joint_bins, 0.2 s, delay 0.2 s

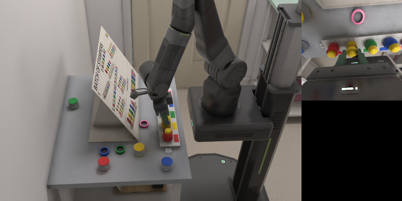R joints -27 34 124 11 37 -163, 278 66 63, -26 -1 -97, 1 -100 1, 35. Torso joints 469. Base. Camera 385 1047 1013, -4 -75 -66, -100 5 0

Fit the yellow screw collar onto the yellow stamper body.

129 128 128 128 128 127 105 128 128 128 128
